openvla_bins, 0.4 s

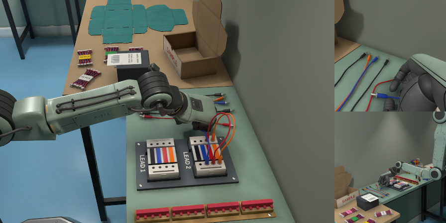R 75 29 936, -7 44 89, 99 -8 12, 6, tips 22 38 129, 24 75 131, 8 52 90, -13 48 80. Base. Camera 633, 1 -77 -64

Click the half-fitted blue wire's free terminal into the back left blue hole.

129 125 135 128 124 125 15 128 128 128 128 128 128 128 128 128 128 128 128 128 128 128
